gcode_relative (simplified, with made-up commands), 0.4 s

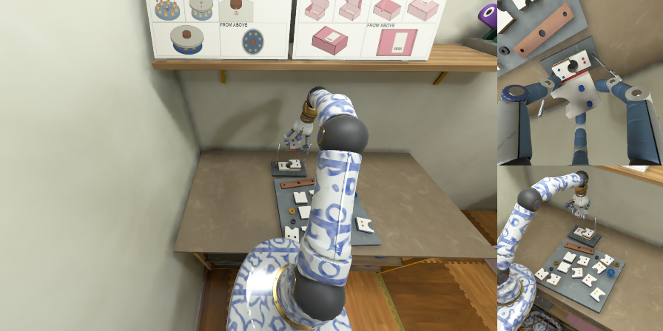R 645 -68 231, 10 11 -99, 80 59 14, 59, tips 0 -40 146, 27 17 145, -34 21 146. Base. Camera 19 152 777, 66 1 -75, 1 -100 0

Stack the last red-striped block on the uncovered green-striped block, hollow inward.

G91 G1 X6.1 Y13.0 Z-79.7 A0.2 B0.2 C0.6 S43.9
